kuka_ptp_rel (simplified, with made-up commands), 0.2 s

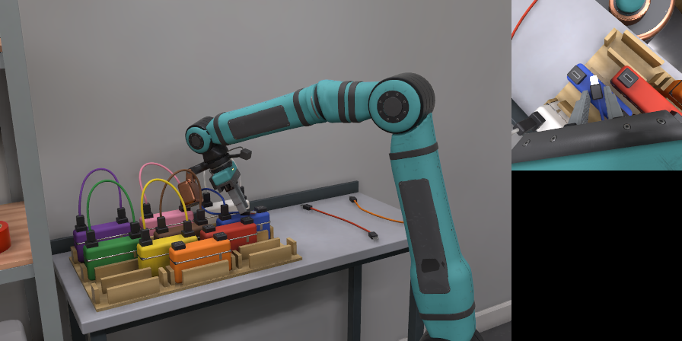R joints -12 8 99 -10 96 -24, 643 81 117, -34 -25 -90, -60 80 0, 27. Base. Camera -441 1145 645, 67 -69 -27, -72 -69 -3

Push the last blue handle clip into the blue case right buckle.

PTP_REL {A1 -0.04, A2 0.45, A3 -0.03, A4 -0.29, A5 0.70, A6 -0.15}
